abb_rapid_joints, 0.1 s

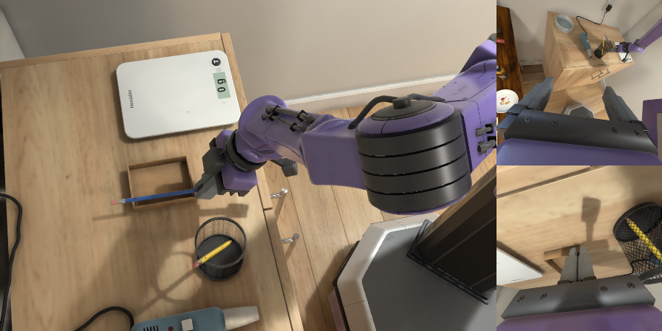R joints 121 8 -49 129 147 -49 -100, 301 -556 44, 34 -32 -88, 73 68 4, 6. L joints 149 33 33 109 21 -46 135, 480 35 321, 6 -77 -64, -90 -31 30, 94. Torso joints 752. Camera 612 -340 952, -39 -18 -90, -54 84 7
T_ROB_R: MoveAbsJ [121.1,8.3,-48.9,129.5,146.7,-48.7,-100.4], vmax, fine, tool0;
T_ROB_R: g_MoveTo 6.2;
T_ROB_L: MoveAbsJ [149.1,32.9,33.1,109.5,21.1,-46.4,134.7], vmax, fine, tool0;
T_ROB_L: g_MoveTo 94.0;
Set_torso [752.2];

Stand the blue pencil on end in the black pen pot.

T_ROB_R: MoveAbsJ [135.7,9.4,-55.1,132.5,129.8,-47.3,-86.3], vmax, fine, tool0;
T_ROB_R: g_MoveTo 0.0;
T_ROB_L: MoveAbsJ [149.2,32.9,33.1,109.5,21.1,-46.3,134.7], vmax, fine, tool0;
